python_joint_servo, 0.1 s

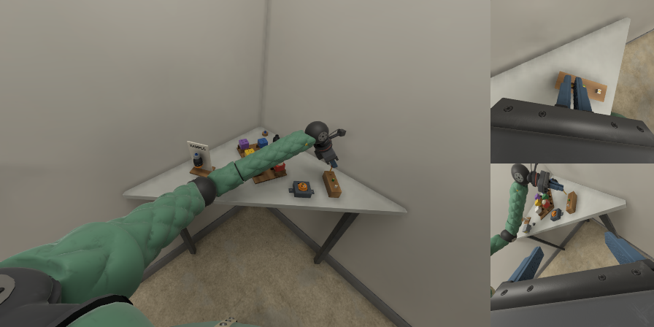R joints -24 32 58 134 -82 87 -6, 419 -553 1107, 65 56 -51, 36 -82 -44, 110. L joints 52 5 -56 85 -122 75 -17, 803 -264 966, 11 -58 -81, -98 -21 2, 7. Torso joints 761. Base. Camera 141 10 1526, 72 15 -68, 20 -98 -1
right.servo_j([-0.425, 0.556, 1.009, 2.336, -1.438, 1.524, -0.103])
right.gripper.move(0.110)
left.servo_j([0.910, 0.092, -0.978, 1.482, -2.126, 1.311, -0.298])
left.gripper.move(0.007)
torso.move(0.761)
base.move(0.000, 0.000, 0.000)

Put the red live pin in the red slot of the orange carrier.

right.servo_j([-0.425, 0.557, 1.009, 2.336, -1.438, 1.524, -0.102])
left.servo_j([0.902, 0.111, -0.987, 1.590, -2.280, 1.423, 0.030])
left.gripper.move(0.000)
